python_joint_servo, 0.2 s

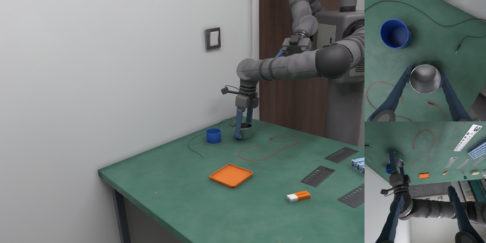R joints 152 -10 -116 129 48 -41 147, 343 224 258, 50 64 -59, -79 62 0, 124. L joints 88 51 -101 111 -124 85 0, 506 214 28, 11 -9 -99, -62 -79 0, 70. Camera 716 1444 535, 2 -94 -34, -100 0 -8
right.servo_j([2.650, -0.182, -2.022, 2.253, 0.838, -0.709, 2.565])
right.gripper.move(0.124)
left.servo_j([1.542, 0.887, -1.767, 1.945, -2.156, 1.479, -0.007])
left.gripper.move(0.070)

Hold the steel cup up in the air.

left.gripper.move(0.060)
